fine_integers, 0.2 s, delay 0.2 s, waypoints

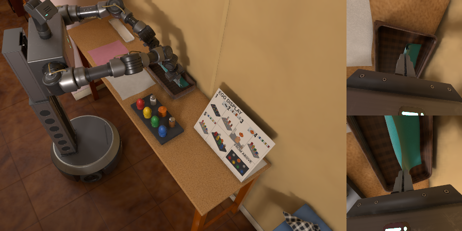R 727 -136 78, 24 9 -97, 91 34 25, 2. L 655 55 77, 23 9 -97, 91 34 25, 2. Camera 376 -1348 1486, 15 56 -82, 97 -25 1
72682,-13622,7762,16959,24484,3102,230,65529,5509,7698,17024,24518,3114,226

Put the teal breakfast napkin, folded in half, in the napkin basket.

71837,-13949,6747,17151,24725,2697,542,64590,5215,6684,17160,24694,2747,567
